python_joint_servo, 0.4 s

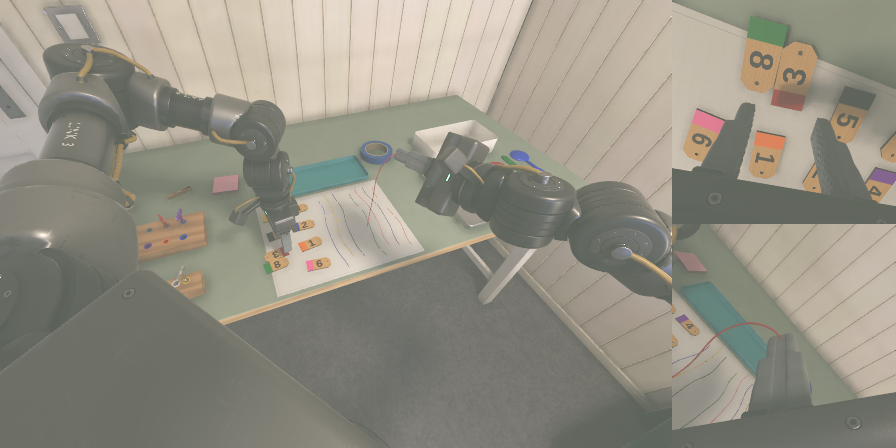R joints 73 13 -70 110 -27 -28 26, 524 169 306, 36 91 -18, 56 -5 83, 0. L joints 102 59 -117 123 -72 -3 122, 410 386 52, 0 -1 -100, 50 87 -1, 46. Torso joints 655. Camera 116 43 587, 56 36 -74, 54 -84 0
right.servo_j([1.271, 0.230, -1.217, 1.912, -0.476, -0.491, 0.458])
right.gripper.move(0.000)
left.servo_j([1.778, 1.033, -2.044, 2.138, -1.262, -0.060, 2.122])
left.gripper.move(0.046)
torso.move(0.655)

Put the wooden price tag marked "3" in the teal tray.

right.servo_j([1.271, 0.230, -1.217, 1.909, -0.475, -0.489, 0.457])
left.servo_j([1.740, 1.016, -2.047, 2.106, -1.236, -0.091, 2.115])
left.gripper.move(0.041)
